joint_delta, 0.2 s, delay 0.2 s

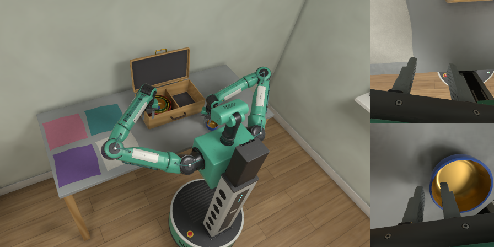R joints 126 38 -119 134 -73 67 -50, 391 -136 841, 1 1 -100, -70 -71 -1, 24. L joints 131 60 -98 115 120 -106 43, 443 300 1045, 1 -1 -100, -25 -97 0, 46. Torso joints 442. Base. Camera -589 790 2293, 53 -40 -75, -50 -86 11

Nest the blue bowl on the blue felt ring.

R496498498499497499501500
